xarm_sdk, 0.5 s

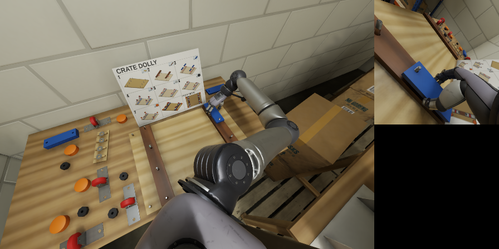R 224 -496 51, 0 0 -100, 50 87 1, 43, tips 13 13 105, 20 68 105, 5 68 105, -9 36 47. Base. Head -54 57. Camera 90 -59 594, 32 -44 -84, -81 -58 0
arm.set_servo_cartesian([223.9, -496.1, 50.6, 179.7, 0.1, 150.2])
arm.set_gripper_position(449)
arm.move_thumb(12.9, 12.6, 104.5)
arm.move_index(19.9, 67.8, 105.2)
arm.move_middle(5.1, 67.7, 105.3)
arm.move_ring(-8.7, 36.0, 46.8)
base.move(0.0, 0.0, 0.0)
head.move(-54.3, 57.3)

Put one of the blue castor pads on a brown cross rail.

arm.set_servo_cartesian([224.1, -496.3, 45.2, 179.7, 0.1, 150.2])
arm.set_gripper_position(295)
arm.move_thumb(14.0, 36.3, 99.5)
arm.move_index(19.0, 56.3, 103.7)
arm.move_middle(5.4, 55.1, 102.4)
arm.move_ring(-8.7, 36.0, 46.7)
base.move(0.1, 0.2, 0.0)
head.move(-54.2, 57.2)
